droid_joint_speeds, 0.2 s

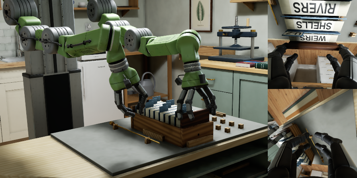R joints -7 50 27 23 160 118 -98, 688 -52 162, 0 35 -94, -39 -86 -32, 13, tips 18 -15 147, 18 14 146, -18 15 147, -18 -15 146. L joints 0 53 14 29 151 100 60, 751 176 123, 22 -2 -97, -1 100 -2, 126, tips 18 77 145, 18 -72 145, -18 -53 149, -18 53 149. Torso joints 716. Base. Camera 1612 -689 446, -81 56 -19, 57 82 -3

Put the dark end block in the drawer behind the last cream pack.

[0.00, 0.00, 0.00, 0.00, 0.00, 0.00, 0.00, 0.90, 0.000, 0.000, 0.000, 0.000, 0.000, 0.000, 0.000, 0.000, 0.000, 0.000, 0.000, 0.000, -0.01, 0.23, -0.34, -0.18, 0.11, -0.32, 0.14, 0.06, 0.000, 0.000, 0.000, 0.000, 0.000, 0.000, 0.000, 0.000, 0.000, 0.000, 0.000, 0.000, 0.000, 0.000, 0.000, 0.00]
